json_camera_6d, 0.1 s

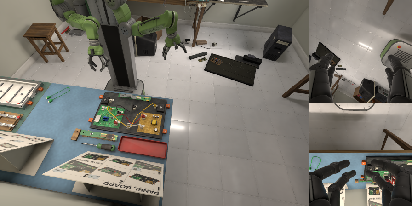R -368 -229 968, -3 84 54, 99 9 -7, 44, tips 18 -30 130, 18 30 131, -18 20 146, -18 -20 147. L 137 -345 1008, 22 42 88, -95 30 9, 126, tips 18 74 147, 18 -74 147, -18 -74 147, -18 74 147. Base. Camera 825, 1 -55 -83
{"right": {"position": [-0.368, -0.229, 0.968], "rotation": [0.107, -0.537, 0.837, 0.994, 0.087, -0.071], "gripper": 0.044, "thumb": [0.018, -0.030, 0.130], "index": [0.018, 0.030, 0.131], "middle": [-0.018, 0.020, 0.146], "ring": [-0.018, -0.020, 0.147]}, "left": {"position": [0.137, -0.345, 1.008], "rotation": [0.223, 0.859, -0.460, -0.951, 0.296, 0.093], "gripper": 0.126, "thumb": [0.018, 0.074, 0.147], "index": [0.018, -0.074, 0.147], "middle": [-0.018, -0.074, 0.147], "ring": [-0.018, 0.074, 0.147]}, "base": [0.000, 0.000, 0.000]}

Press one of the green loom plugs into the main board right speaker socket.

{"right": {"position": [-0.385, -0.225, 0.964], "rotation": [0.013, -0.598, 0.802, 1.000, -0.001, -0.018], "gripper": 0.044, "thumb": [0.018, -0.030, 0.130], "index": [0.018, 0.030, 0.130], "middle": [-0.018, 0.019, 0.146], "ring": [-0.018, -0.020, 0.146]}, "left": {"position": [0.137, -0.345, 1.008], "rotation": [0.223, 0.859, -0.460, -0.950, 0.296, 0.093], "gripper": 0.126, "thumb": [0.018, 0.074, 0.147], "index": [0.018, -0.074, 0.147], "middle": [-0.018, -0.074, 0.147], "ring": [-0.018, 0.074, 0.147]}, "base": [0.000, 0.000, 0.000]}
